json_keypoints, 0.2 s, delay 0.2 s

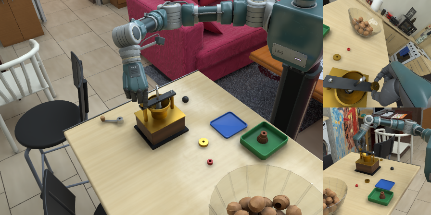R 623 -189 169, -1 0 -100, 49 87 0, 11, tips 11 28 124, 17 63 126, 7 45 63, -10 43 56, -22 41 51. Camera 1013 424 796, -45 -59 -67, -76 65 -7
{"arm": {"points": [623.6, -189.3, 288.6, 615.1, -202.6, 168.7, 630.4, -175.3, 168.6], "thumb": [11.0, 28.1, 123.9], "index": [16.5, 63.4, 125.5], "middle": [6.7, 45.2, 62.7], "ring": [-9.6, 42.9, 55.9], "little": [-21.6, 41.4, 51.2]}}

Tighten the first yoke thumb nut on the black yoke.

{"arm": {"points": [623.5, -189.5, 288.3, 613.0, -206.4, 168.4, 632.5, -172.0, 168.3], "thumb": [13.2, 22.8, 123.9], "index": [15.5, 70.8, 124.6], "middle": [6.7, 44.3, 67.7], "ring": [-9.6, 42.9, 58.9], "little": [-21.6, 41.4, 54.2]}}
